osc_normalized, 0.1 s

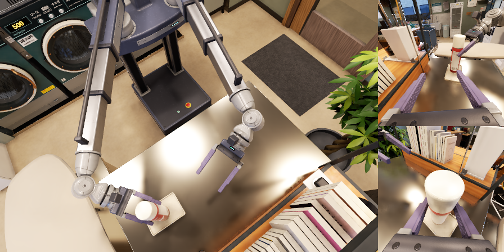R 850 -475 153, 69 48 -55, 57 -82 0, 56. L 881 -260 196, 24 -90 -37, -97 -26 0, 80. Camera 961 -337 909, -36 17 -92, 57 82 -7

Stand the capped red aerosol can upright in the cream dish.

[0.007, 0.002, -0.019, -0.020, 0.015, -0.001, -0.16, 0.000, 0.000, 0.000, 0.000, 0.000, 0.000, -1.00]
